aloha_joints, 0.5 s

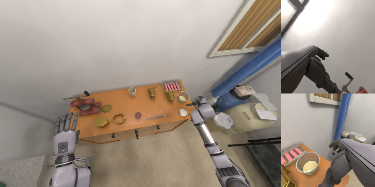R joints -4 31 100 -3 -61 95, 503 -506 155, 49 16 -86, 31 -95 0, 96, tips 15 -23 117, 27 117 117, 5 118 118, -17 118 115, -41 108 99. L joints -32 12 139 -35 -14 29, 405 291 365, 86 16 -49, -51 20 -84, 96, tips 15 12 123, 26 -105 124, 5 -106 125, -16 -106 122, -40 -102 103. Torso joints 553. Base. Head -10 58. Camera 228 -12 852, 52 -9 -85, -17 -99 0
[-0.555, 0.209, 2.431, -0.605, -0.241, 0.499, 1.00, 0.015, 0.012, 0.123, 0.026, -0.105, 0.124, 0.005, -0.106, 0.125, -0.016, -0.106, 0.122, -0.040, -0.102, 0.103, -0.061, 0.543, 1.738, -0.056, -1.073, 1.657, 1.00, 0.015, -0.023, 0.117, 0.027, 0.117, 0.117, 0.005, 0.118, 0.118, -0.017, 0.118, 0.115, -0.041, 0.108, 0.099, 0.553, 0.000, 0.000, 0.000, -0.173, 1.012]

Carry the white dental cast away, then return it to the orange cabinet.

[-0.556, 0.213, 2.429, -0.616, -0.240, 0.514, 1.00, 0.015, 0.012, 0.123, 0.026, -0.105, 0.124, 0.005, -0.106, 0.125, -0.016, -0.106, 0.122, -0.040, -0.102, 0.103, 0.149, 0.312, 1.652, -0.319, -1.542, 1.580, 1.00, 0.015, -0.024, 0.117, 0.027, 0.117, 0.117, 0.005, 0.118, 0.118, -0.017, 0.118, 0.115, -0.042, 0.110, 0.097, 0.553, 0.000, 0.000, 0.000, -0.171, 1.013]
